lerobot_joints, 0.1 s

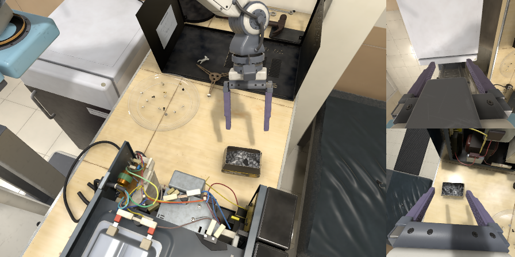R joints 74 66 64 -42 53 -55, 320 -782 174, -48 -24 -84, -18 97 -17, 80. L joints -33 24 113 0 43 32, 609 -26 289, 0 0 -100, 0 -100 0, 80. Torso joints 932. Camera -50 -788 732, 48 20 -85, 34 -94 -2
{"right_j1.pos": 73.7, "right_j2.pos": 65.5, "right_j3.pos": 63.7, "right_j4.pos": -41.6, "right_j5.pos": 52.8, "right_j6.pos": -54.8, "right_grip.pos": 100, "left_j1.pos": -32.6, "left_j2.pos": 23.6, "left_j3.pos": 113.0, "left_j4.pos": 0.1, "left_j5.pos": 43.4, "left_j6.pos": 32.5, "left_grip.pos": 100, "t1.pos": 932.0}

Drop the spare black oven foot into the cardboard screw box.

{"right_j1.pos": 73.0, "right_j2.pos": 63.4, "right_j3.pos": 65.4, "right_j4.pos": -41.0, "right_j5.pos": 53.8, "right_j6.pos": -54.9, "right_grip.pos": 100, "left_j1.pos": -32.6, "left_j2.pos": 23.5, "left_j3.pos": 113.0, "left_j4.pos": 0.1, "left_j5.pos": 43.4, "left_j6.pos": 32.4, "left_grip.pos": 100, "t1.pos": 932.0}
